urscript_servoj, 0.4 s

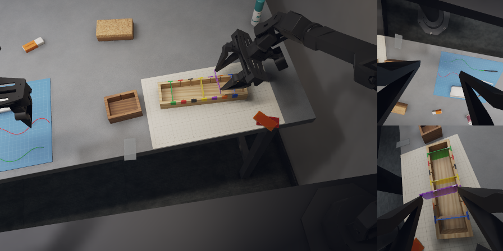R joints 12 25 99 43 60 77, 471 -260 79, -5 60 -80, 100 4 -4, 59. L joints 42 8 89 3 84 40, 345 198 209, -5 -3 -100, 3 100 -3, 66. Camera 25 -102 767, 43 -7 -90, -15 -99 0
servoj([0.2063, 0.4276, 1.7194, 0.7547, 1.0506, 1.3456]) # right
rq_move(28) # right
servoj([0.7335, 0.1321, 1.5536, 0.0546, 1.4697, 0.7005]) # left
rq_move(0) # left

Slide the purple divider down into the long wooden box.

servoj([0.1758, 0.4925, 1.7220, 0.9100, 1.0555, 1.2779]) # right
rq_move(42) # right
